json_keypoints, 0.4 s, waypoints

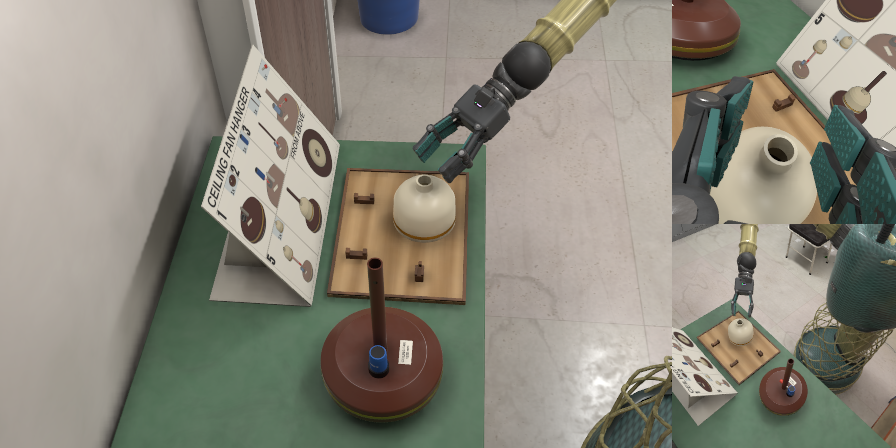R 671 59 164, 29 85 -43, 95 -31 4, 56. Camera 176 955 1181, 42 -50 -76, -82 -57 -8
{"arm": {"points": [636.2, -43.5, 215.9, 635.0, 70.6, 162.8, 707.1, 47.5, 165.6]}}

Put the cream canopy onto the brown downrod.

{"arm": {"points": [643.1, -52.3, 212.1, 640.8, 62.7, 161.1, 712.9, 39.4, 161.6]}}
